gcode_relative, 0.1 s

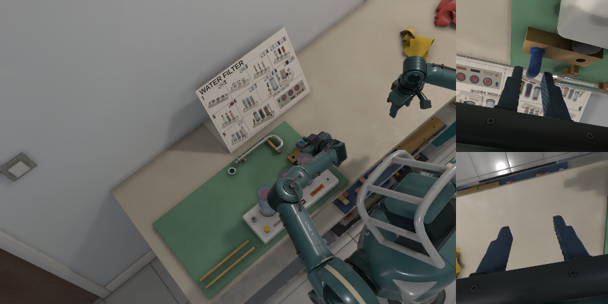R 361 -360 1063, 0 0 -100, 0 100 0, 54. L 552 -107 883, 75 3 -66, -3 100 1, 25. Base. Camera -45 462 2393, 44 -20 -88, -62 -78 -13

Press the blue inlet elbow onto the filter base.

T2 G91 G1 X-0.1 Y-0.2 Z-2.6
